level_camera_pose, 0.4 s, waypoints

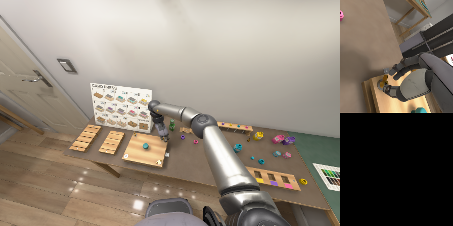R -31 605 338, 0 100 0, 40 0 -92, 19, tips 12 24 104, 20 55 105, 5 56 105, -8 34 55. Base. Head -5 49. Camera 1493, 0 75 66, 100 0 0
R492651335500600500540500408019t500500500i500500500m500500500r500500500 B500500500 E500500

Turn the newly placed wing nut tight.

R492651335501600500600499496019t500501500
